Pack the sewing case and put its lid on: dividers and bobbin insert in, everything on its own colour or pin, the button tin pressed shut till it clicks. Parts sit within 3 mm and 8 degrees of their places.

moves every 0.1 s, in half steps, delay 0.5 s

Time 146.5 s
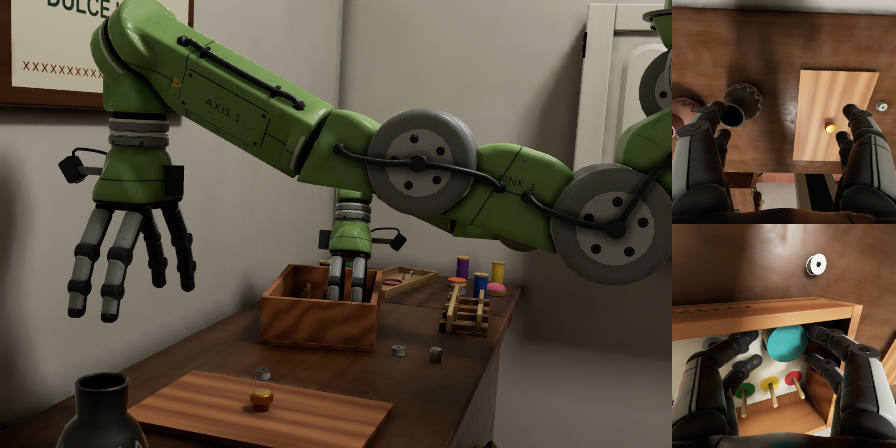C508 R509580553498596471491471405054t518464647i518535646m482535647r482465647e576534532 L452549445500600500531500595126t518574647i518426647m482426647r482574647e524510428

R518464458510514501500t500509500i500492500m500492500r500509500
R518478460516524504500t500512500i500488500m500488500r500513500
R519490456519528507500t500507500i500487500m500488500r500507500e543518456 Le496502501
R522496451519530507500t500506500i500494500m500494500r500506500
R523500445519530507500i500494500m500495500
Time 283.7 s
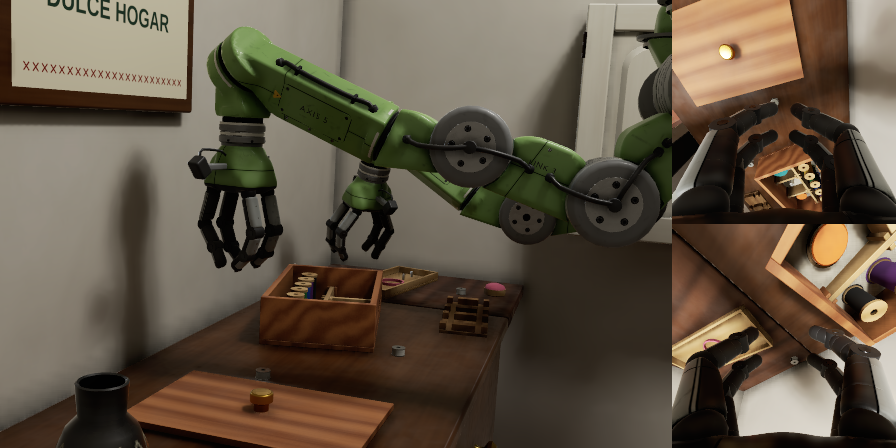C508 R514566623486597522415499448055t519465647i518536647m482536647r482464647e588539584 L471549500500600500418500557013t518514646i518485646m482485646r482514647e544508484

R545518578485504492500
R532520555491502495500
R521528534
R512524514
R506512501
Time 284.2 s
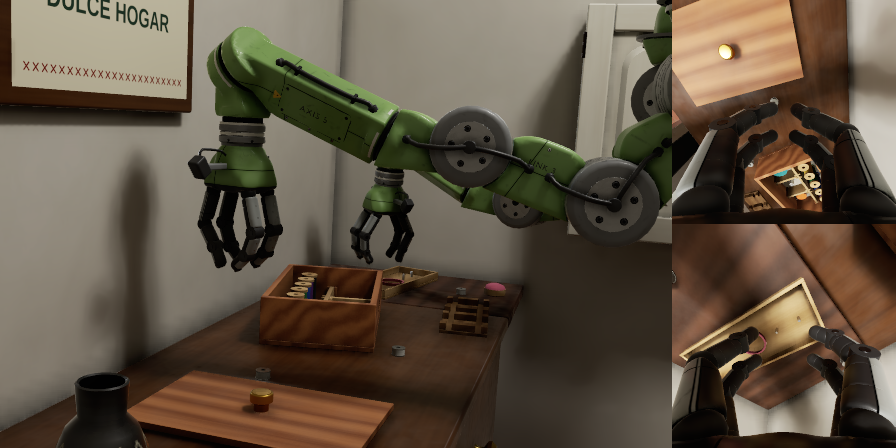C508 R528572649496600508413500451055t519465647i518536647m482536647r482464647e590534600 L471549501500600500418500557013t518514646i518485646m482485646r482514647e544508484

Re498484500
hold
hold
R502498498
hold
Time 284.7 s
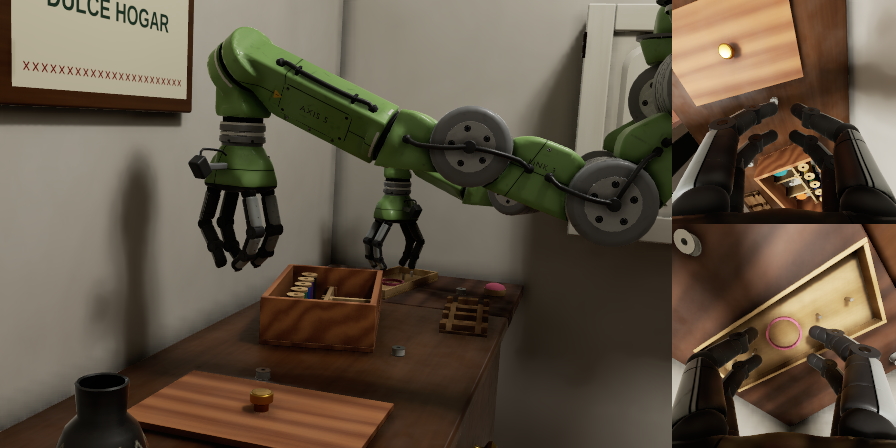C508 R535579663500600500412500452055t519465647i518536647m482536647r482464647e590530610 L471549501500600500418500557013t518514646i518485646m482485646r482514647e544508484

hold
R503496496
R501496494
hold
R503498496
hold
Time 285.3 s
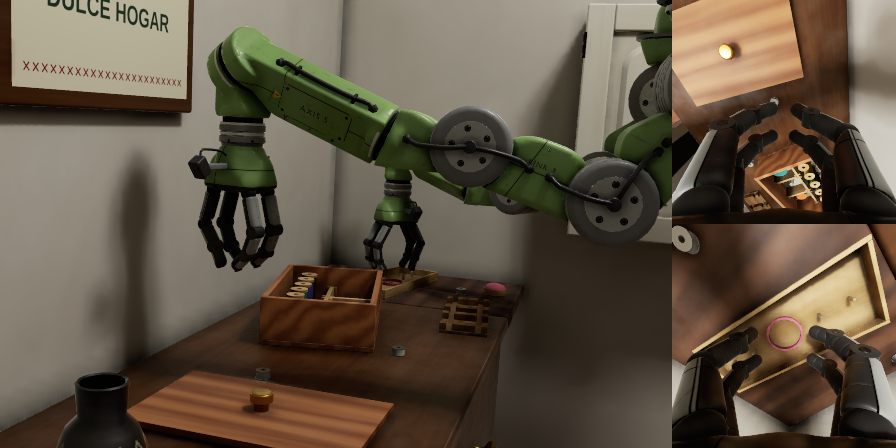C508 R535579663500600500412500452055t519465647i518536647m482536647r482464647e590530609 L471549501500600500418500557013t518514646i518485646m482485646r482514647e544508484

R502502498
R503516496498500500500
R505530497
R504532499
R502526498
R502514498
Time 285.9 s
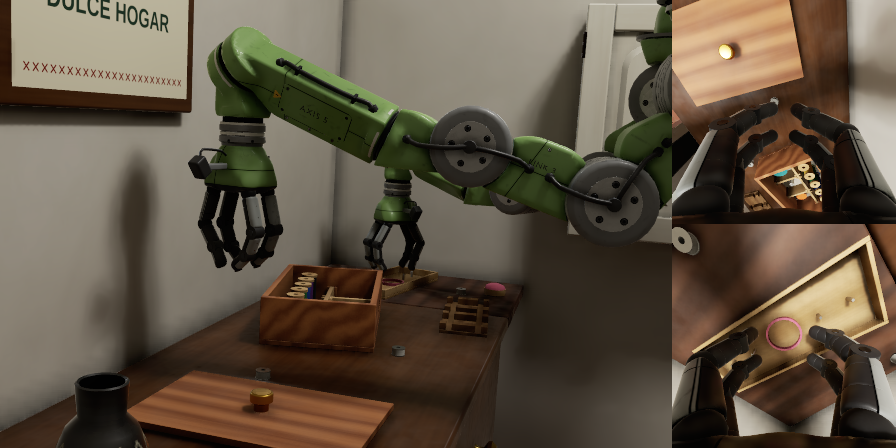C508 R535579662500600500412500452055t519465647i518536647m482536647r482464647e590530609 L471549501500600500418500557013t518514646i518485646m482485646r482514647e544508484

R503504496
hold
Rt500503500i500497500m500497500r500503500
Rt500508500i500491500m500492500r500509500
Rt500512500i500488500m500488500r500512500
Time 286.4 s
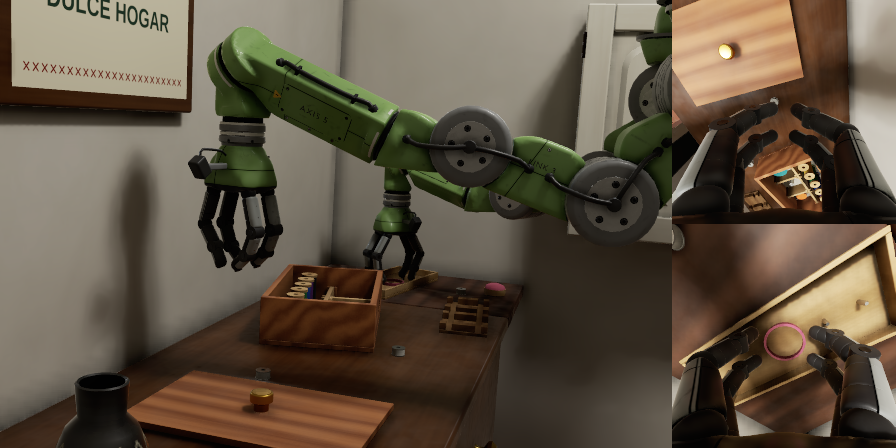C508 R535586662501600499412500452055t519465647i518536647m482536647r482464647e591532609 L471549501500600500418500557013t518514646i518485646m482485646r482514647e544508484

Rt500512500i500488500m500488500r500512500
Rt500503499i500496499m500496499r500504499
Rt500504498i500492497m500492497r500508497
hold
Rt500506499i500492498m500491498r500508498
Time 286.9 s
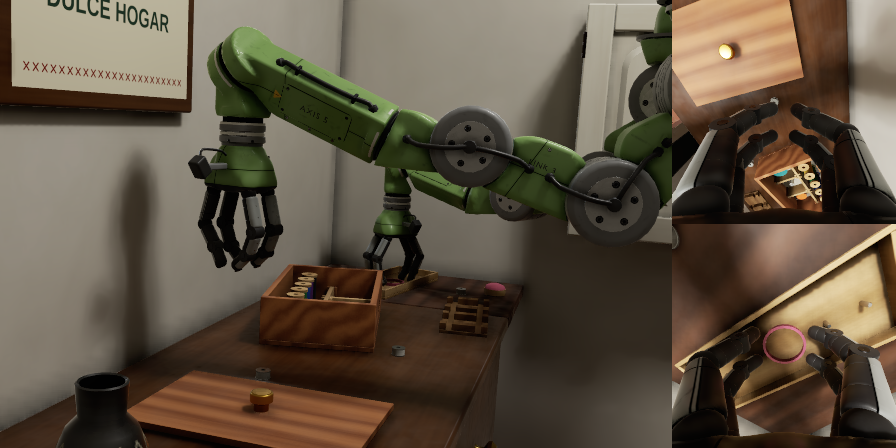C508 R535586662500600500412500452050t519468647i518533647m482533647r482467647e591533609 L471549501500600500418500557013t518514646i518485646m482485646r482514647e544508484

Rt500505499i500491498m500491498r500510498
Rt500505499i500490498m500490498r500511498
R502498498t500505499i500489497m500489497r500513497
R503480496t500506498i500487496m500487496r500514496
R503458494t499507498i500486496m500486496r500516495
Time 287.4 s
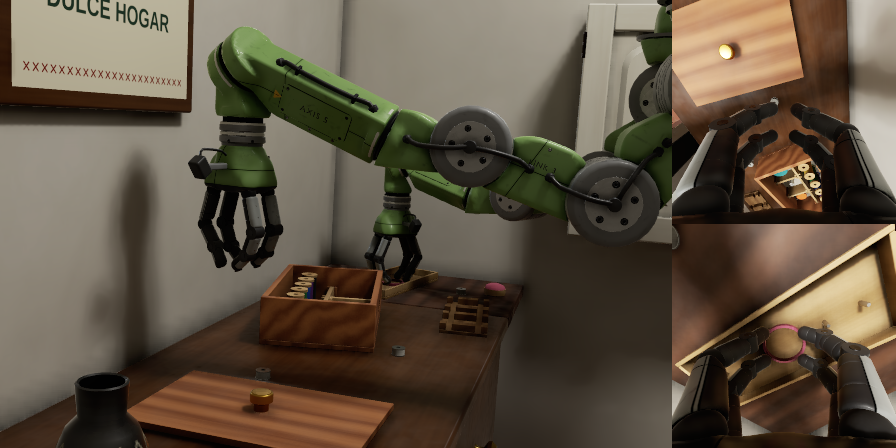C508 R535586662500600500412500452029t519478645i518523646m482524645r482476646e591533609 L471549500500600500418500557013t518514646i518485646m482485646r482514647e544508484

R500434490t499508497i500485495m500485495r500517494
R497426479t499509497i500484494m500483495r500519494
R491424466i500483494
R487430454
R483440439500494500500
R479452426500488500500
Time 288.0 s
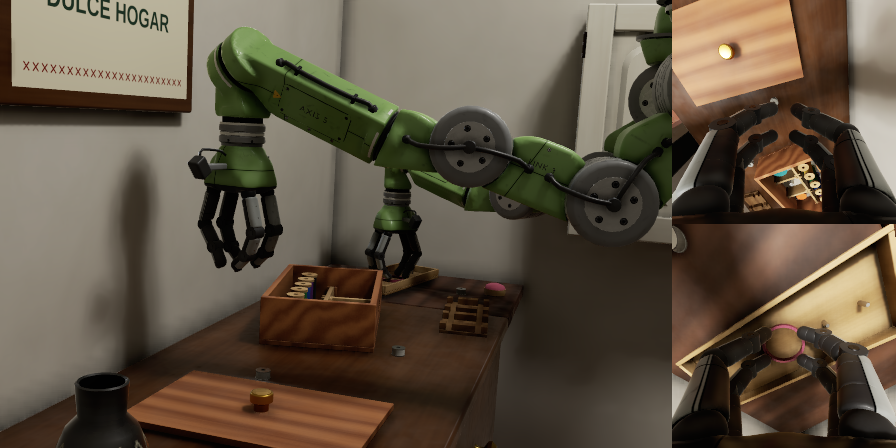C508 R535583662500600500412500452026t519480645i518522646m482523646r482476647e591532609 L471549501500600500418500557013t518514646i518485646m482485646r482514647e544508484

R473468409498482500500
R471480397498480498500
R470490390498480498500
R468494390500482500500
R468496390500484500500
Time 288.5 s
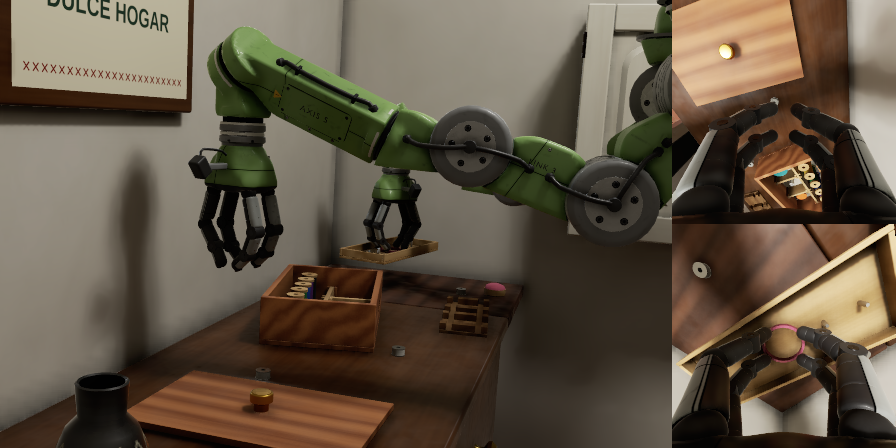C508 R533567655500600500412500452026t519480646i518522646m482523646r482476647e589525605 L471549501500600500418500557013t518514646i518485646m482485646r482514647e544508484

R468496392498484500500
R468498392498484500500
R469498394498484500500
R470496392500484500500
R470496392500484500500
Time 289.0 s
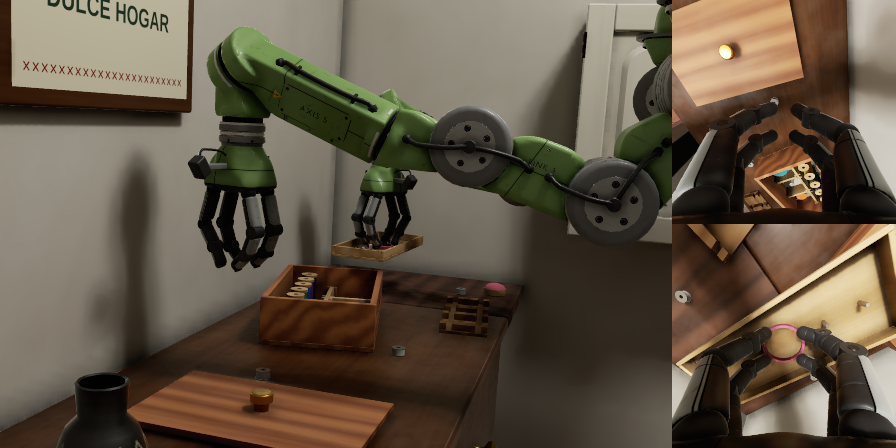C508 R525561629500600500422500438026t519480646i518522646m482523646r482476647e588524592 L471549500500600500418500557013t518514646i518485646m482485646r482514647e544508484

R470496392500484500500
R471496397498484500500
R474498407498486500500
R479502422498488502500
R486512447500492502500
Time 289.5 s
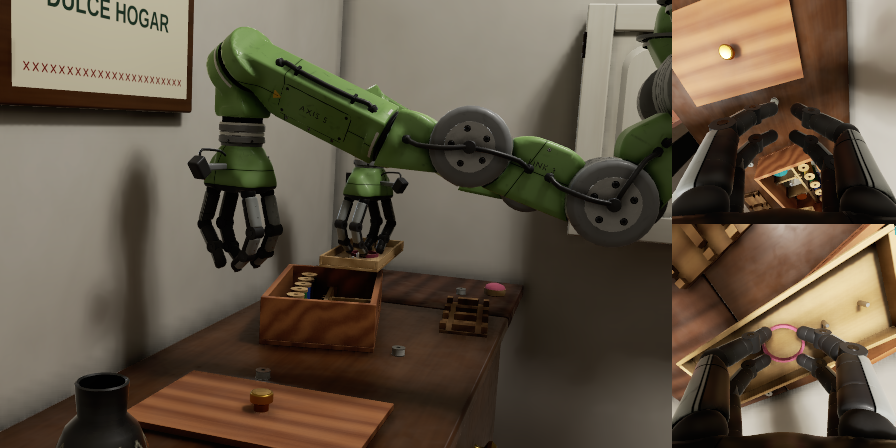C508 R516561601500600500431500428026t519480646i518522646m482523646r482476647e586525580 L471549500500600500418500557013t518514646i518485646m482485646r482514647e544508484

R494522471
R501516490
R504506499
hold
hold
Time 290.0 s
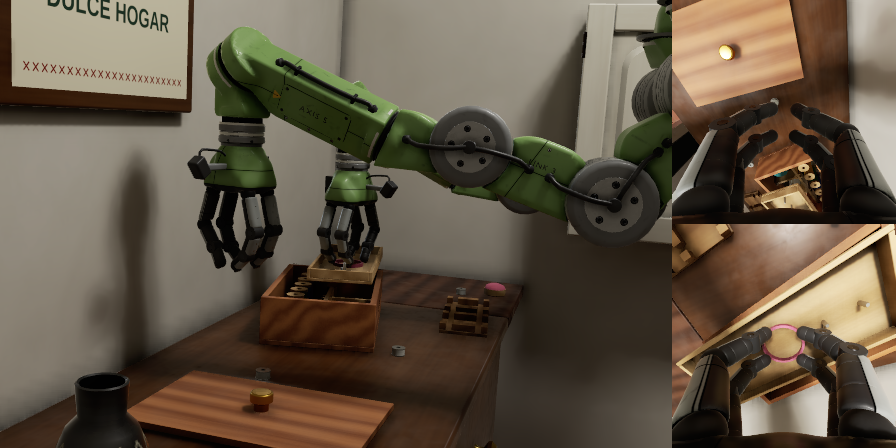C508 R508561576501600500441501419026t519480646i518522646m482523646r482476647e581525569 L471549500500600500418500557013t518514646i518485646m482485646r482514647e544508484

hold
hold
hold
R504498503
hold
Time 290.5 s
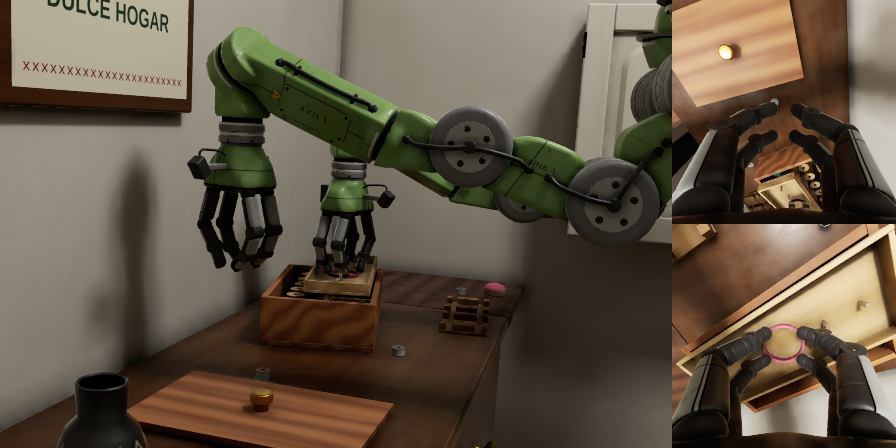C508 R507564573500600501442500418026t519480646i518522646m482523646r482476647e580528567 L471549500500600500418500557013t518514646i518485646m482485646r482514647e544508484

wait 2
R504500501
R502504500
R502508498
R500508498
R502510500
R504510501
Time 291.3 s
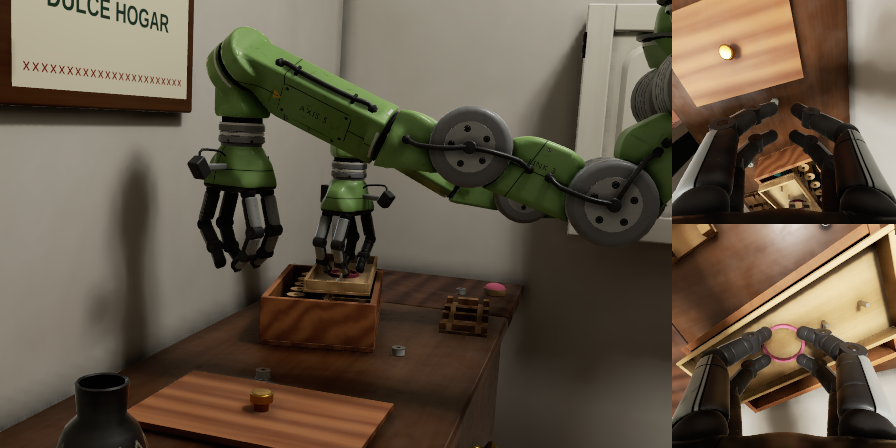C508 R507564573500600500442500418026t519480646i518522646m482523646r482476647e580528567 L471549500500600500418500557013t518514646i518485646m482485646r482514647e544508484

R504510501
R504510501e500500502 Le496502501
R504510501
R506510499
R506510499
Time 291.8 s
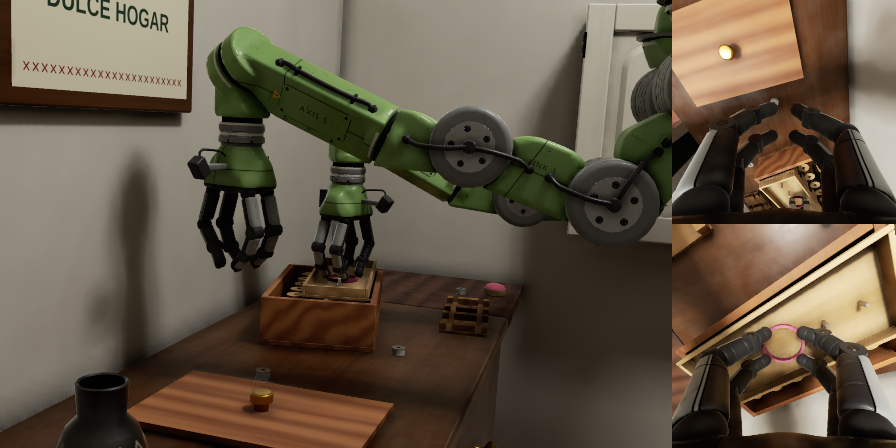C508 R507567573500600500442500418026t519480646i518522646m482523646r482476647e580530567 L471549500500600500418500557013t518514646i518485646m482485646r482514647e544508484

R504508501
R504510501
R504510501
R504510501
R504510501
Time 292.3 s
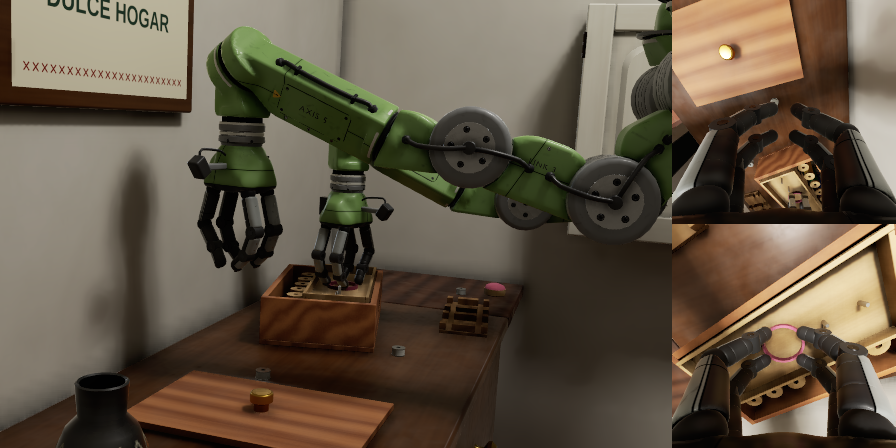C508 R507570573500600500442500418026t519480646i518522646m482523646r482476647e581531567 L471549500500600500418500557013t518514646i518485646m482485646r482514647e544508484

R504510501
R504508501
R504506501
hold
hold
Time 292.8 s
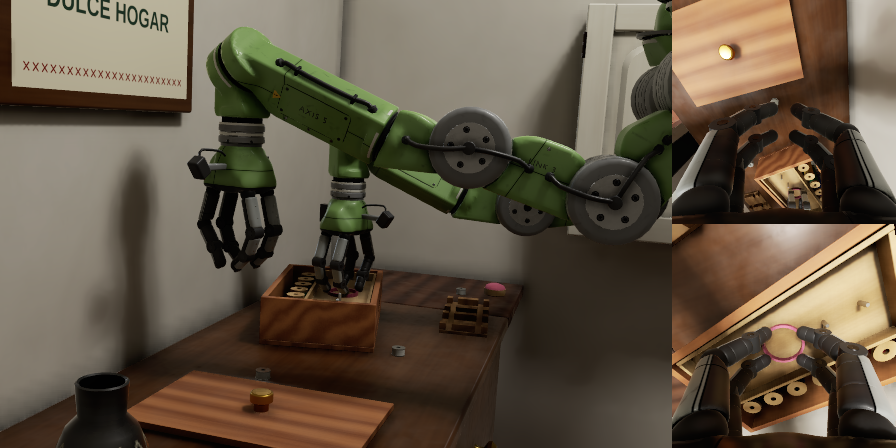C508 R507573573500600500442500418026t519480646i518522646m482523646r482476647e581534567 L471549500500600500418500557013t518514646i518485646m482485646r482514647e544508484

hold
Rt500508497i500486495m500485495r500517494
Rt500500499i500495498m500495498r500507497
Rt500492501i500506500m500505500r500496499
Rt500488501i500510500m500509500r500493500
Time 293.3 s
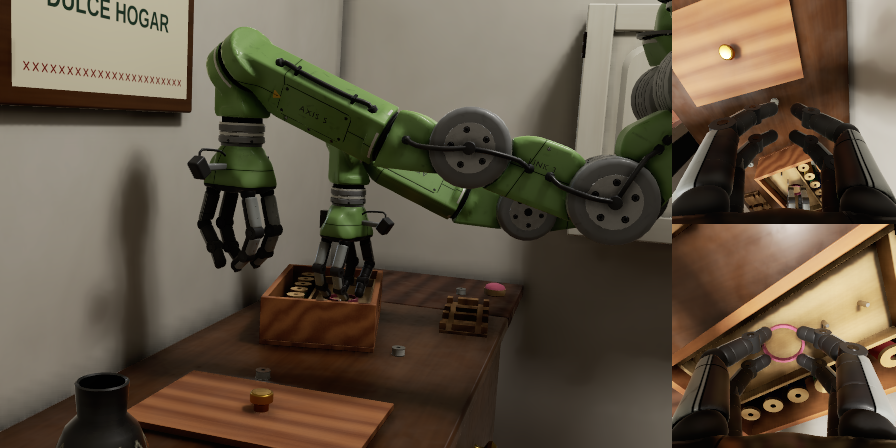C508 R507575573500600500442500418026t519480646i518522646m482523646r482476647e581535567 L471549500500600500418500557013t518514646i518485646m482485646r482514647e544508484

Ri500512501m500511501r500492500
Ri500507501m500507501
Rr500498500
hold
R502488500i500499500
R501468504
R499448518
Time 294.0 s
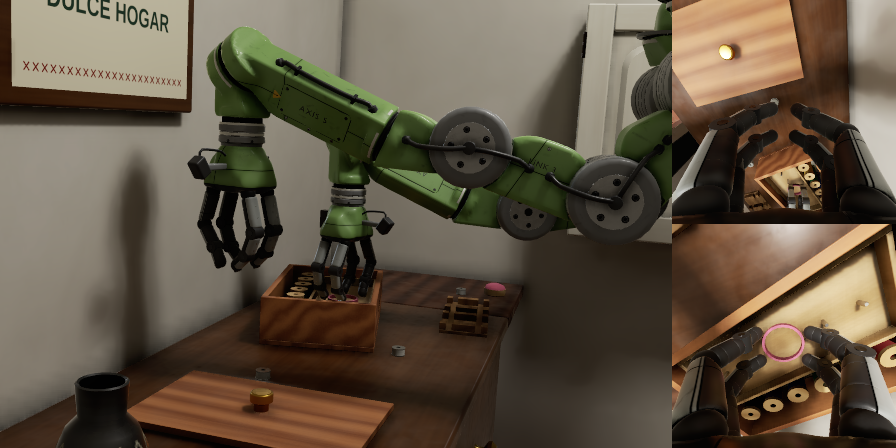C508 R507575573500600500442500418047t519469646i518531646m482531646r482469646e581535567 L471549500500600500418500557013t518514646i518485646m482485646r482514647e544508484

R497440536
R491450561502500502500t500505500i500495500m500494500r500505500
R485470585505498507500
R482488603507498509500i500495500
R481496610507498509500t500505500i500495500m500494500r500504500
R481498612507498509500i500495500m500494500r500504500
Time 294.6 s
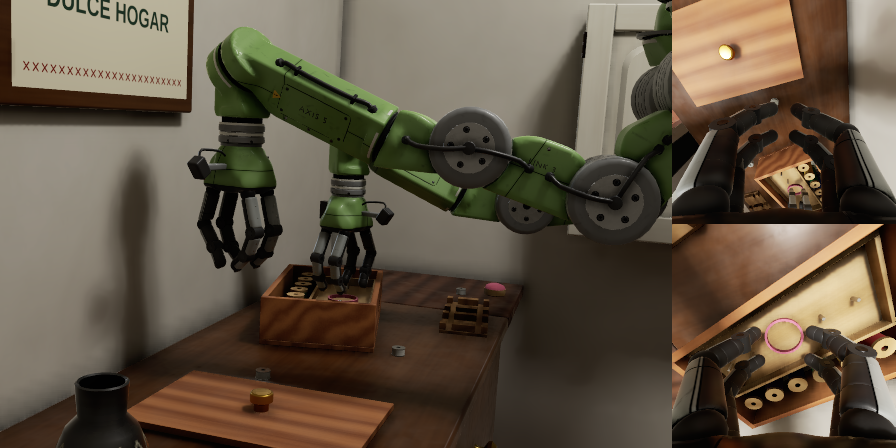C508 R507570574500600501442500418048t519468646i518532647m482532647r482468646e581532568 L471549500500600500418500557013t518514646i518485646m482485646r482514647e544508484

R481500612506498511500t500504500i500495500m500494500r500504500
R481500612506498511500t500504500i500495500m500494500r500504500 L504498499
R481498610506500511500t500504500i500495500m500494500r500504500
R479500610507500509500t500504500i500495500m500494500r500504500
R480504608506498511500t500504500i500494500m500494500r500504500
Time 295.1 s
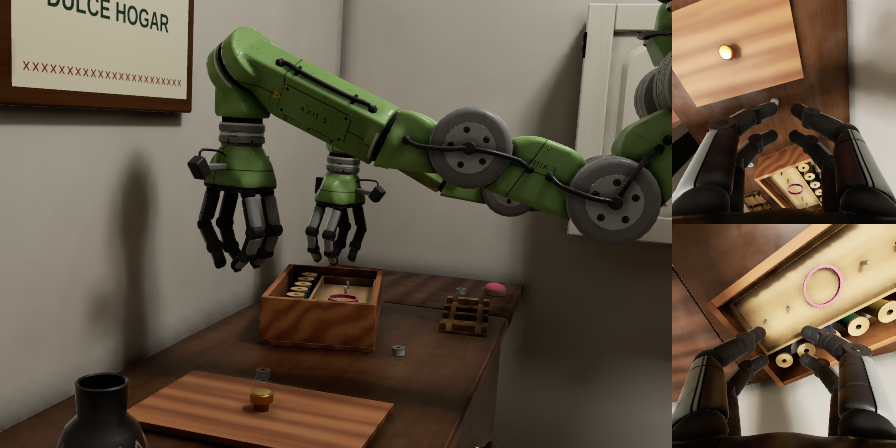C508 R502563596495600504443500418037t519473646i518527647m482526647r482473646e577527577 L471549500500600500418500557013t518514646i518485646m482485646r482514647e544508484

R483510597506498511500t500504500i500494500m500494500r500504500
R488518579506498511500t500504500i500494499m500494499r500504500
R491528559507500509500t500504500i500494499m500494499r500504500
R493538544t500504500i500495500m500494500r500504500
R495546532t500504500i500496500r500504500
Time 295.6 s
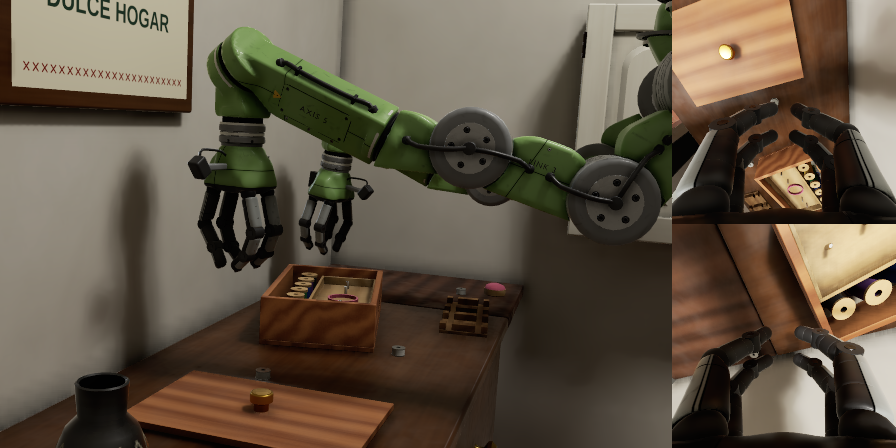C508 R496563624488599508444500417023t519480646i518519647m482517647r482479646e573523591 L471549500500600500418500557013t518514646i518485646m482485646r482514647e544508484

R497552522t499504500i500496500m500496500r500504500
R498552512t499504500i500495500m500497500r500504500
R501550504t500504500r500504500
R502534498t500504500i500496500r500504500
R505516497t500505500i500498500m500499500r500504500
